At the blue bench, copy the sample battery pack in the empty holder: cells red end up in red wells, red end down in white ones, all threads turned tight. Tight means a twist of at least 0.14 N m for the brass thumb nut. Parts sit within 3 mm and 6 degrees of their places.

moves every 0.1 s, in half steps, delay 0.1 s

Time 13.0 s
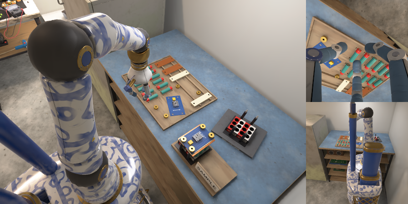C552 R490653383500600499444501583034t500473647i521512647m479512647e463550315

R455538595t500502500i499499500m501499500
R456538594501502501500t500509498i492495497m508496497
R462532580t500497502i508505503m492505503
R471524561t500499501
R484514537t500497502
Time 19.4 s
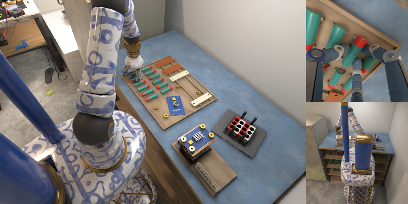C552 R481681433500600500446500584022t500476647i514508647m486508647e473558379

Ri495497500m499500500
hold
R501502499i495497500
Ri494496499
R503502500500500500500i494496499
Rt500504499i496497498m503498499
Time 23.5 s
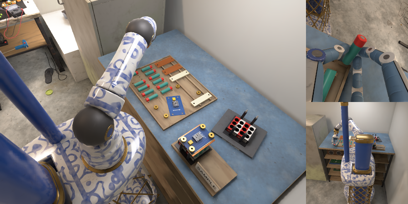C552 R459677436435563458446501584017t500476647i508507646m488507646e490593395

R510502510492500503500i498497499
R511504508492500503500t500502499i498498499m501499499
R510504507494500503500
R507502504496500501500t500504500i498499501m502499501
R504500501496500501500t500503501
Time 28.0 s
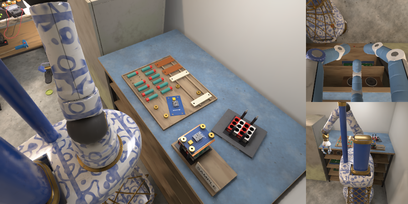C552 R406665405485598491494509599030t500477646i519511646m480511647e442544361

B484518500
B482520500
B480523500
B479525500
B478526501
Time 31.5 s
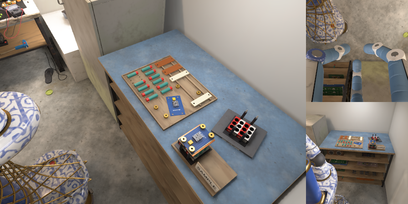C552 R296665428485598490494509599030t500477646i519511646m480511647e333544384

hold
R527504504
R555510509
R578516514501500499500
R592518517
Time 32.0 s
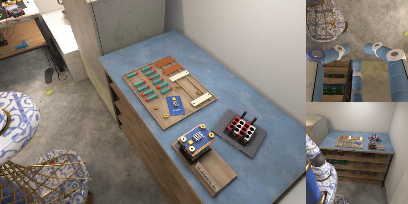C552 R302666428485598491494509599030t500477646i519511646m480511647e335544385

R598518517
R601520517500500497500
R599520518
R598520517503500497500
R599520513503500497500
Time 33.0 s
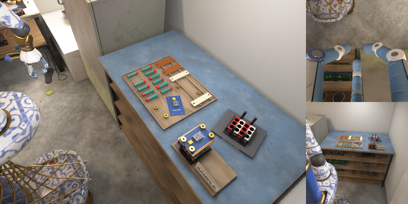C552 R356678434488599492494507600030t500477646i519511646m480511647e357549392

R597528477
R594530472501502496500
R591530466
R590530462
R589530461501500499500
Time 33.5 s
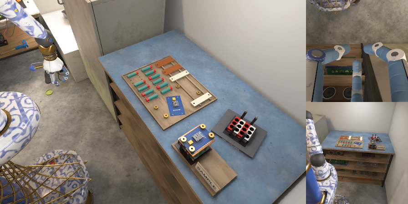C552 R382686427490599494495506600030t500477646i519511646m480511647e371553393

R587532459503500497500
R587532459
R587530459501500496500
R576526465
R556520474
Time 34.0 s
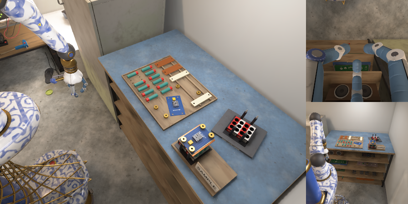C552 R404694417491599495495505600030t500477646i519511646m480511647e387560390

R531510485
hold
hold
hold
R500500500
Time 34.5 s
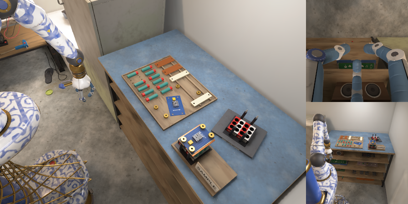C552 R414697412492600495495505600030t500477646i519511646m480511647e392562388

R500504500
R500510500e496508504
R500516500e494516503
R500520500e496522499
R500526500e499528499
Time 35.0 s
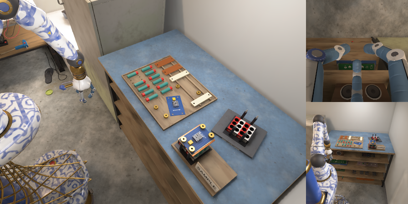C552 R414700412493600495495505600030t500477646i519511646m480511647e392565389

R500534500e500534500
R500540500e500540500
R500544500e501544501
R500550500e504546504
R500548500e504544504
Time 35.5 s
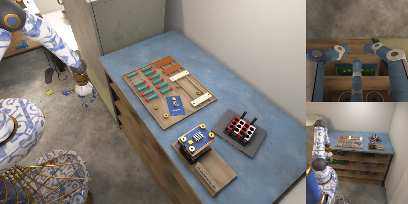C552 R414711412493600495495505600030t500477646i519511646m480511647e392575389

R500542500e501540501
R499536499e499538499
R499538499e499538499
R500540500e500540500
R500540500e500540500
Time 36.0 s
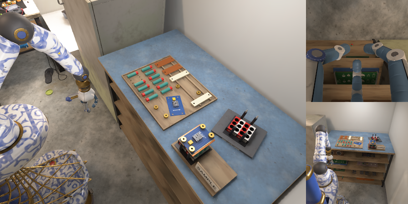C552 R414721412493600495495505600030t500477646i519511646m480511647e392586390

R500538500e499538499
R500540500e500540500
R500540500e500540500
R500542500e500540500
R500540500e500540500
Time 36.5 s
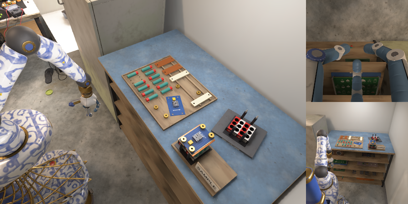C552 R414734412493600495495505600030t500477646i519511646m480511647e393597390

R500538500e499538499
R500538500e499538499
R500542500e500542500
R500542500e500542500
R500540500e499540499
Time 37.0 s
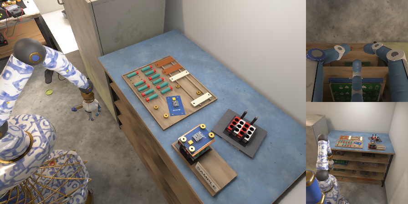C552 R414745412493600495495505600030t500477646i519511646m480511647e393608390

R500542500e500542500
R500542500e500540500
R500540500e500540500
R500538500e499538499
R500540500e500540500
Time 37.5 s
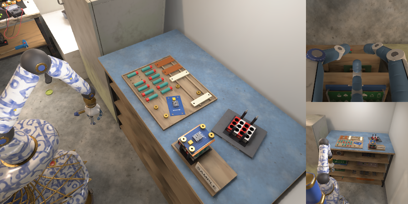C552 R414756412493600495495505600030t500477646i519511646m480511647e393620390

R500540500e500540500
R500538500e499538499
R500540500e499540499
R501542499e500542500
R501542499e500542500
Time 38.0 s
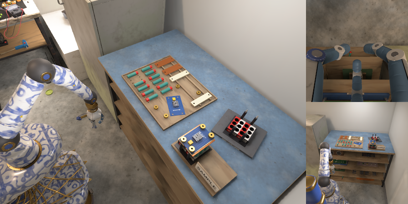C552 R414768412493600495495505600030t500477646i519511646m480511647e392631390

R500540500e500540500
R500540500e500540500
R500538500e500538500
R500540500e500540500
R500542500e500542500
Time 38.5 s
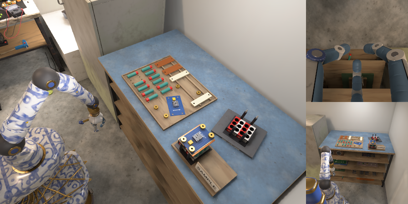C552 R414779412493600495495505600030t500477646i519511646m480511647e393642390

R500542500e500542500
R499540499e499540499
R500542500e500540500
R500538500e500540500
R500534500e497536497
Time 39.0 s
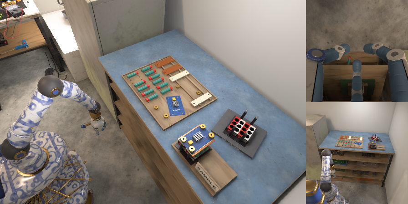C552 R414789412493600495495505600030t500477646i519511646m480511647e393654390

R500530500e494534494
R500526500e496528496
R500518500e499518499
R500512500e500510500
Re501506501
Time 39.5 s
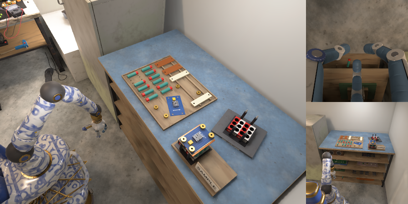C552 R414797412493600495495505600030t500477646i519511646m480511647e392662389

hold
hold
hold
R500502500
R500512500e500512500
R500526500e499526499
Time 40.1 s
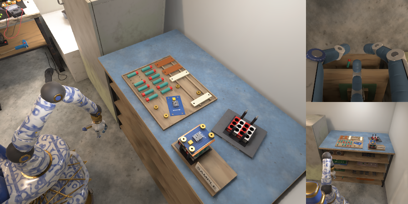C552 R414798412493600495495505600030t500477646i519511646m480511647e392662389

R500538500e499538499
R500546500e501546501
R500554500e504550504
R500550500e504548504
R500544500e501542501
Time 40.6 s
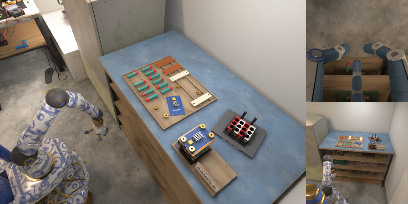C552 R414810412493600495495505600030t500477646i519511646m480511647e392673390

R500540500e500540500
R500540500e500540500
R500538500e499538499
R500538500e499540499
R500542500e500542500
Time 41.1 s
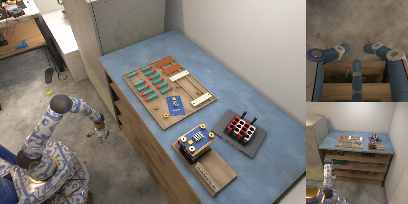C552 R414820412493600495495505600030t500477646i519511646m480511647e393685390

R500542500e500540500
R500538500e499538499
R500530500e494532494
R500518500e494520494
R500504500e497506497
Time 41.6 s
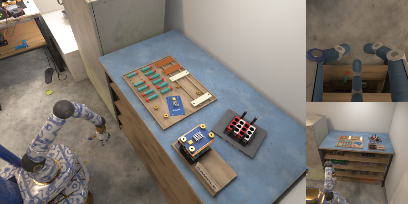C552 R414830412493600495495505600030t500477646i519511646m480511647e392695389

hold
hold
hold
hold
R514518505510498490500t500496500i504502500m496502500
R530534512517496480500
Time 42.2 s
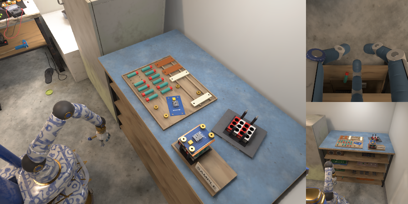C552 R414831412493600495495505600030t500477646i519511646m480511647e392696389

R537542516519494474500
R537544516521494473500
R538544518522494471500
R538544518522494471500
R540544516521494470500
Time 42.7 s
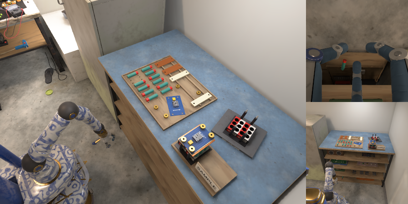C552 R423841416512599510490491599038t500473646i523513646m476513647e395703392

R541544518521494470500
R543544516522498471500
R544544515521504473500
R547544515518512473500
R550544515515520473500e503580537
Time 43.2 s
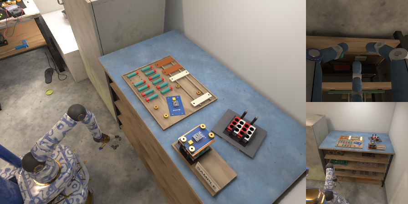C552 R437853421538588530482476595038t500473646i523513646m476514647e400718400

R550546515517522474500e500580534
R550544512515522476500e495580531
R547542512514520477500e496582524
R543536511512518479500e497574517
R524522507508512486500
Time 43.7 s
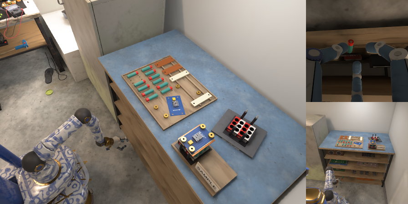C552 R451865425562572531493466594038t500473646i523513646m476514647e401739407

hold
hold
R500500500
R504502501500500497500
R524506507503504494500
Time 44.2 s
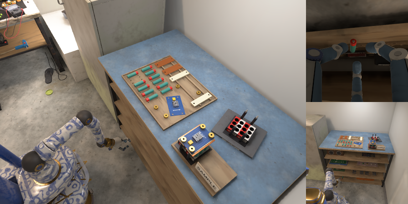C552 R454867426568567530495463593038t500473646i523513646m476514647e400744409

R544512512504506490500
R554514516505508486500
R557514516505508486500
R555514515504508487500
R550514515505508489500
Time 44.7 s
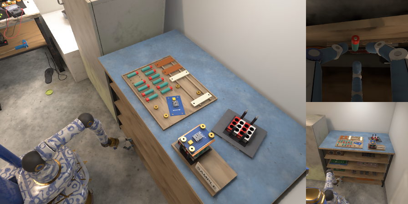C552 R466870429575559529497460591038t500473646i523513646m476514647e400753409

R538514512
R530512509
R527512510
R526512508
R516508504
